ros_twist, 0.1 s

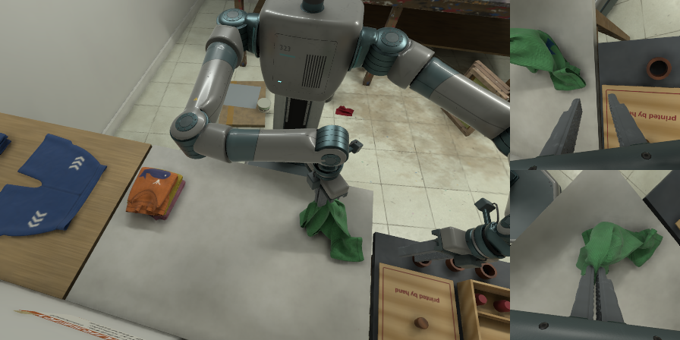R 514 144 157, 0 10 -99, 79 61 6, 5. L 605 399 143, 0 -37 -93, -10 92 -37, 43. Base. Camera 882 56 875, -50 -15 -85, -25 97 -2

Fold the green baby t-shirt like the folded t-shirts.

right_twist: {linear: {x: -0.064, y: -0.011, z: 0.067}, angular: {x: 0.02, y: -0.05, z: -0.11}}
right_gripper: {position: 0.000}
left_twist: {linear: {x: 0.000, y: 0.000, z: 0.000}, angular: {x: 0.00, y: 0.00, z: 0.00}}
left_gripper: {position: 0.043}
cmd_vel: {linear: {x: 0.000, y: 0.000}, angular: {z: 0.00}}
